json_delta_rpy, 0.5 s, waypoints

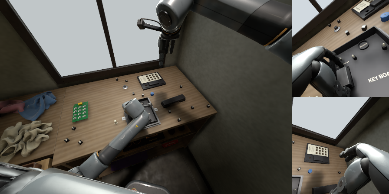R 605 36 380, 0 0 -100, 100 0 0, 96, tips 17 -13 122, 29 106 123, 6 107 125, -18 107 121. L 507 184 29, 0 -1 -100, -76 -65 1, 32, tips 16 -13 124, 26 -78 125, 6 -45 64, -14 -43 57. Base. Head 11 48. Camera 127 16 642, 65 13 -75, 20 -98 0

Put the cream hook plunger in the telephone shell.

{"right": {"position": {"x": -0.1, "y": 0.1, "z": 0.1}}, "left": {"position": {"x": 0.4, "y": -0.7, "z": 62.1}, "grip": 0.33, "thumb": {"thumb_x": 0.0, "thumb_y": -0.6, "thumb_z": 0.0}, "index": {"index_x": -0.2, "index_y": -0.3, "index_z": 0.0}, "middle": {"middle_x": 0.0, "middle_y": 1.0, "middle_z": 10.5}, "ring": {"ring_x": 0.2, "ring_y": 2.0, "ring_z": 8.4}}}
